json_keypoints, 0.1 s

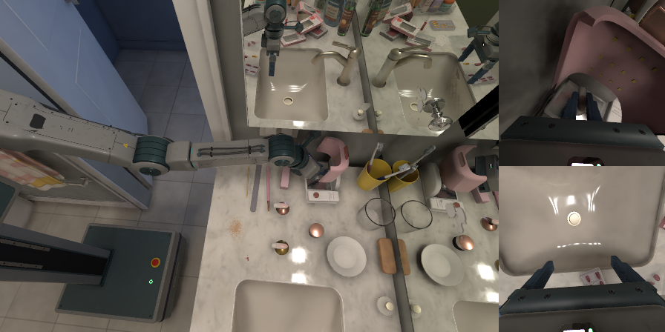R 724 -240 69, 0 0 -100, 0 -100 0, 110. L 904 332 44, 67 13 -73, 46 -85 26, 15. Camera 726 -31 755, -7 45 -89, 100 9 -3
{"right": {"points": [724.3, -239.7, 189.4, 724.0, -174.9, 69.3, 724.1, -304.9, 69.5]}, "left": {"points": [823.6, 316.2, 131.3, 912.2, 317.4, 48.6, 896.4, 347.0, 39.4]}}

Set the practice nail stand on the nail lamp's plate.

{"right": {"points": [724.3, -239.9, 189.3, 724.2, -175.0, 69.2, 724.2, -305.0, 69.4]}, "left": {"points": [823.3, 316.3, 129.6, 915.2, 311.1, 48.7, 892.5, 353.4, 35.5]}}
